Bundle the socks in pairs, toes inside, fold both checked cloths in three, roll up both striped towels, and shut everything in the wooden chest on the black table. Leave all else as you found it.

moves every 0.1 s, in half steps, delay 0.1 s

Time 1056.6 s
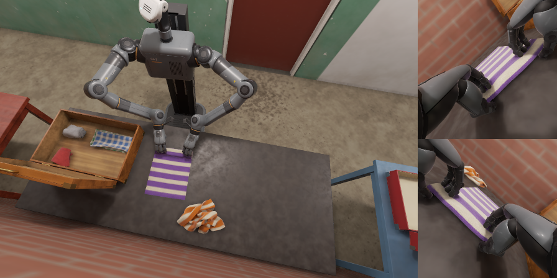C567 R428806356501596472506472404034t516522623i526572625m506572624r485572621e356711399 L468805352490596473535528589033t517477623i526428625m506428625r485428621e552715407

R498510496t501502500i500497500m500498500r500498500 L500508497499500502500t500499501i500503500m500503500r500503500
R501510493t501504500i500495500m500495500r500496500 L499508494495500503500t500497501i500505500m500506500r500505500
R500510490 L498508493t500496500
R500508490t500504500i500495500m500495500r500496500 L499508489t501495500i500505500m500506500r500505500
R499508492t500503500i500495500m500495500r500496500 L499508489t500495500i500505500m500506500r500505500
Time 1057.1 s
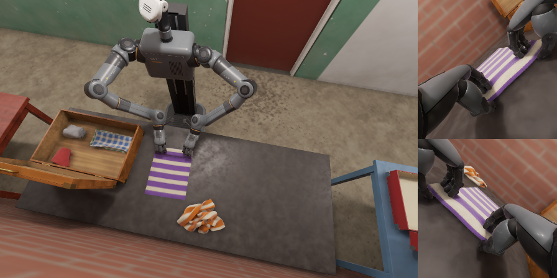C567 R428807355501596472506472404026t517526623i525568625m506568624r485568621e356711398 L467805351489595471535531588025t516475624i525432625m506433625r486432621e552716407

R497506490t500503500i500495500m500495500r500496500 L499506492i500505500m500505500r500505500
R499506492t500503500i500495500m500496500r500496500 L498506493t500496500i500505500m500505500r500505500
R499506492t500504500i500495500m500495500r500496500 L499506492t500495500i500505500m500506500r500505500
R498506493t500504500i500495500m500496500r500496501 L501506493t500495500i500505500r500505500
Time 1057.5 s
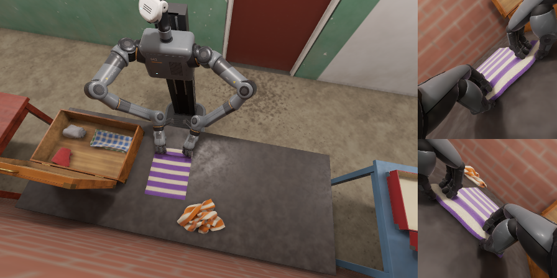C567 R428807354501596472506472404018t517528624i525562625m506563624r486563620e356711398 L467805350488595471535531588016t517471624i525438625m506439625r486438621e552717407

Rt500505500i500495500m500496500r500496500 L499506494t500494500i500505500m500506500r500505500
R498508496t500505500i499494500m500495500r500496500 Lt500493500i499505500m500506500r500505500
Rt500506500i499494500m500495500r500495500 Lt500493499i499506500m500507499r500505500
Rt500502499i499493499m500495499r500495500 Lt500497499i499507500m500502499r500505500
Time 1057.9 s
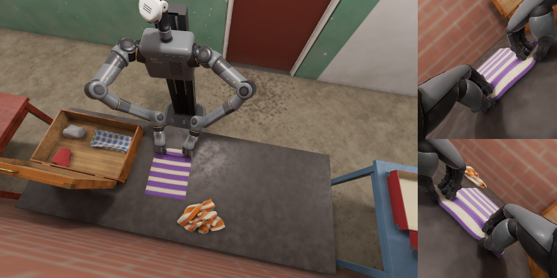C567 R428806353502596472506472404013t517529624i524558626m506559625r486559621e357711398 L466805349488595471535532588009t517468625i524442625m506443626r487444621e551717406

Ri499492499m500494499r500495500 Li499508499r500506500
Rt500505499m500498499r501494500 Lt499495499i499508498m500503499r501506500
Rt501521494i499488495m500495497r501493500 Lt501480494i499511495m500508497r500506499
Rt503536486i499481490m500491495 Lt503465485i498519491m500512495
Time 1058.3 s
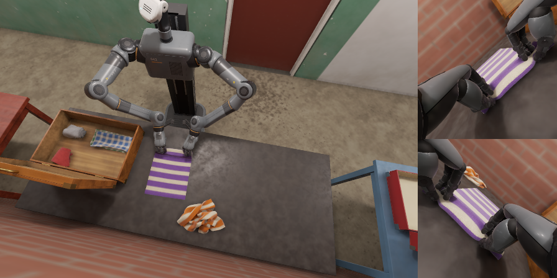C567 R428806353502596471506471404011t517529624i524554626m506557625r487554622e357711398 L466805349488595471535532588006t517467625i524447626m506444625r487449622e551717406

Rt505544477i498476486m500487493 Lt506456476i498525486m500515492
Rt505540479 Li498524487
Ri498475487 L504510498
R496510499503502500500r500497499 Li498525487
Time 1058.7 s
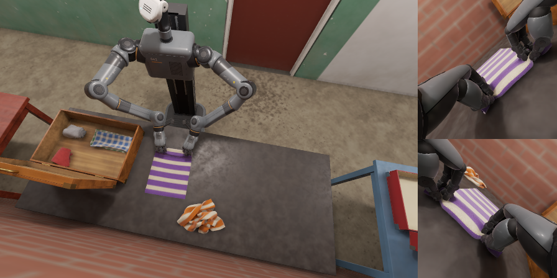C567 R429806353502596471506471404002t518537623i524555625m506556624r487551622e357711398 L466805349488595471535532588000t518463624i524447625m506445625r487451621e551717406

Ri498473486m500488494 Lm500515493
Rm500487494r500496499
R496510505t505538479 L505508504
R500504526 L509502525t506459477
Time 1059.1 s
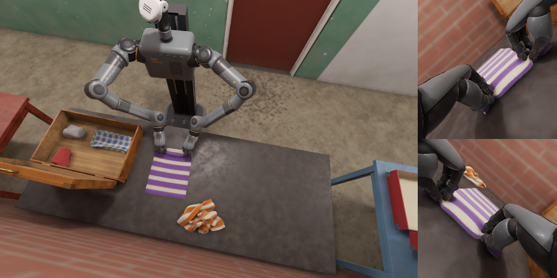C567 R428806353502596472506472404001t518538623i524555625m506555624r487550622e356711398 L466804349488595471535532588000t518463624i524447625m506445626r487451621e552717406

R504496549i498472486 L513498548i498526487m500516492e515492517
R507494559m500487494 L512496558e516490518
R506496553 L510496552t506459477e515494517
R505498539i498471486m500487494 L507498536
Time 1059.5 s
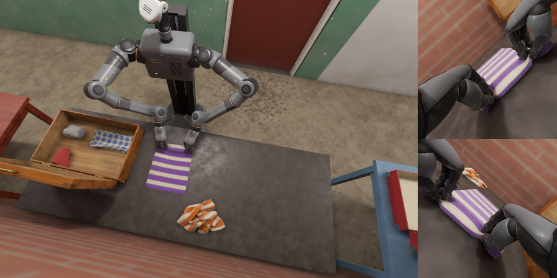C567 R430804364502596472505472404000t518538623i524555626m506555624r487548622e355712399 L468803359488595471535531588000t517462624i524448625m506445625r487452621e555715410

R501496524503500500500t505539479 L504496521503500500500i498526486
R499492507514500498500e493478502 L503492505512500497500
R497488495525500497500t505540478i498471486m500487494e490458503 L502486494525500494500
R496486486528498497500 L500484487531500494500
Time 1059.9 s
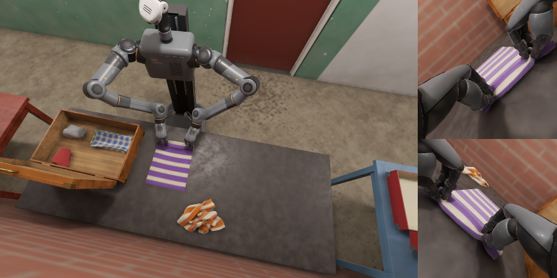C567 R430803366503598481505481402000t518538623i524554626m506554624r487548621e354708399 L469802362490597480536522591000t517463624i524448625m506446625r487453621e556711411

R497484482529498495500 L498484480529500495500
R495484478529500495500t506541477i498471485m500487493 L496484476529500495500
R494486475531500496500 L497486472531500494500
R492490471531500496500 L496488469531500494500t506458476
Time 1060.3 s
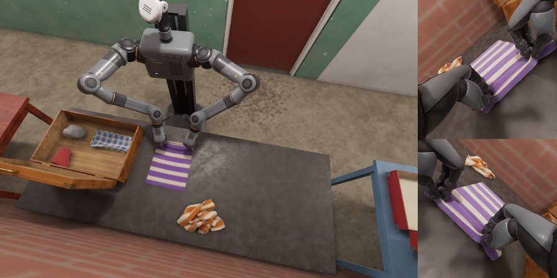C567 R429800363506600504505503400000t518537624i524553626m506553624r487547621e352700401 L468799358494600502536500593000t517463624i524448625m506446625r487453621e552702406

R493492467528500497500e515458497 L498490468529498495500
R493494464528500497500 L497492462529498495500
R492498465529498495500 L497496462531500494500
R492500465531498496500 L497498462531500494500e437462460
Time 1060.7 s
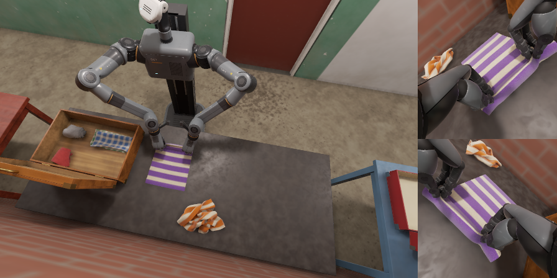C567 R428799356510596525506524403000t517536624i524553626m506552624r487547621e356692400 L467797351497597524536478591000t517463624i524448625m506446625r487453621e542692398

R491502463530500498500 L495502461531498494500e437474463
R493504464528500497500 L496504463531498494500e435486463
R493508467528500497500 L496506466531500494500
R494512469531500496500 L495510471531500494500
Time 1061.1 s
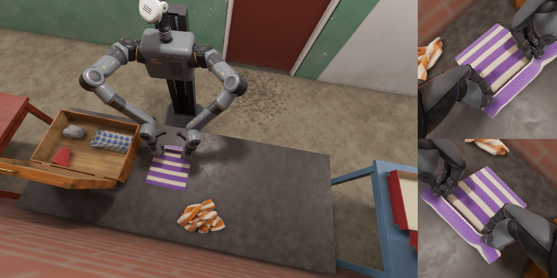C567 R427799349513589544507544410000t517536624i524553626m506552624r487547621e364691397 L467798344500589545534457584000t517463624i524449625m506446625r487453621e529690391

R494514472531500496500 L494512475531500494500
R495516478531500496500 L497514478529500495500
R495516483529498495500 L498516480529500495500
R496518489529498495500 L498518486532500495500
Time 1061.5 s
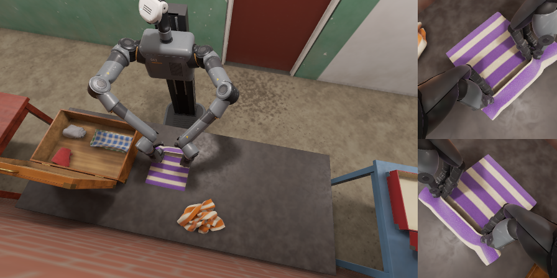C567 R426802344516576563509563423000t517536624i524552625m506551624r487547621e368703394 L466800339503577564532438572000t517463624i524449625m506446625r487453621e521700385

R498518493528500497500 L499518492529500495500
R498512496517500498500 L500512497517500498500i498525487
Rt506543476
hold
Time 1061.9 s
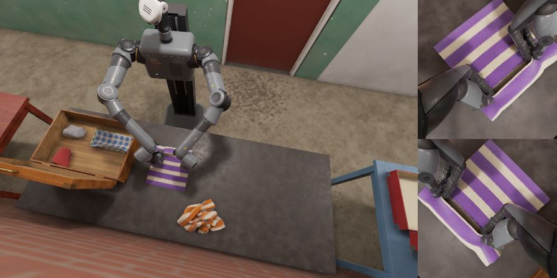C567 R426804343517566573510572432000t517536624i524552625m506551624r487547621e372711393 L465802338504567574531428562000t517463624i524449625m506447625r487453621e514708383

hold
Li498525487
hold
hold
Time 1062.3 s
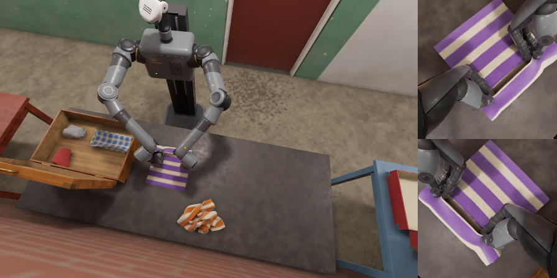C567 R426804343517567572510572431000t517536624i524552625m506551624r487547621e372711393 L465802338504567574531429563000t517463624i524449625m506447625r487453621e515707383

hold
hold
R500496500t506542478i498473486r500501500 L501496498t506458477r500499500
R498494499t503530486i499483492m500497497r499507501 L501494498t504470486i499514493m500506496r499493501
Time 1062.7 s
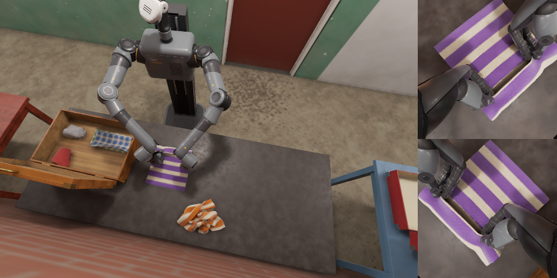C567 R426804343517567572510572431000t517536624i524552625m506551624r487547621e372711393 L465802338504567574531429563000t517463624i524449625m506447625r487453621e515707383

R498492499t500504497i501506500m500511500r499517501 L501494498t501496497i501494499m500492499r499485501
R498492499t499486500i502518500m500519501r498524500 L500492497t500515500i502481501m500484500r498477501
R498490496t499482500i502520500m500516501e508492496 L499490494t500519500i502479500m500484500
R499488494t500481500i502518498m500514500r499511499 L499488494t500519501i502481499m500485500r499488499
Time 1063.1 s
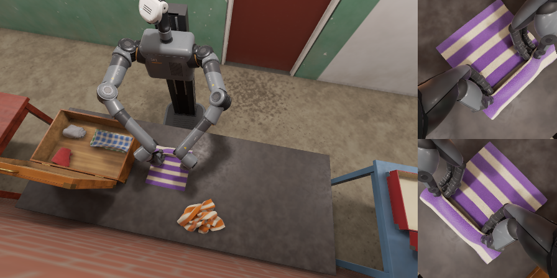C567 R426802343517567572510572431023t517528624i525566626m506567624r485569622e372710393 L466800337504567574531429563022t517472623i525434625m506433624r486432622e514707383

R501488493t500492500i501507499m500506500 L498488496t500508500i501492499m500493500
R499488494 L498488496i500498500
R499486494 L498486493r500499500
R499486494t500501500i500499500 L498486493498500499500t500499500i500501500
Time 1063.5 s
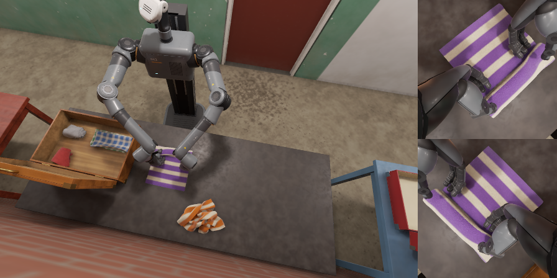C567 R426799341517567572510572431038t517520623i526574625m506573624r485573621e373708393 L465798336504567574531429563037t517480623i526426625m506426624r485427621e514706383

R499484494490498503500 L498484496490502500500
R500482497479496507500 L500480497480506499500e519458508
R502478501475496509500 L499478502476506501500
R502478504477496507500 L498478503476506501500
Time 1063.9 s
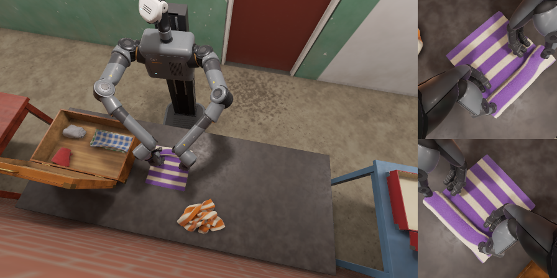C567 R426796340513575564509564424037t517520623i526573624m506573624r485573621e370702393 L465794335506575565533437570036t517479623i526427625m506426624r485427621e517699384

R500480503477496507500e491448508 L500480503474506500500
R500482503477498507500e495446509 L502482501474506500500
R501482508472498506500e490446513 L503484510472504503500
R502486520469500506500 L505486519471500505500
